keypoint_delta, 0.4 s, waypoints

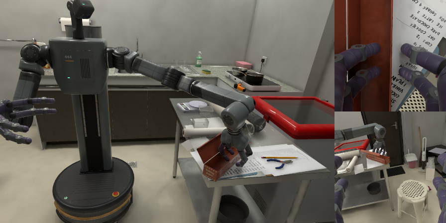R -407 325 635, 100 7 4, 3 12 -99, 151, tips 22 -87 176, 22 87 176, -22 87 176, -22 -87 176. L 341 569 812, 26 93 27, 73 0 -68, 32, tips 22 26 176, 22 -25 175, -22 -25 175, -22 25 175. Camera 613, 2 40 92, 100 -5 0

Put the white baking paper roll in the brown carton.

R500500500 L500500500493500507507500494t500494500i500504501m500504501r500496501
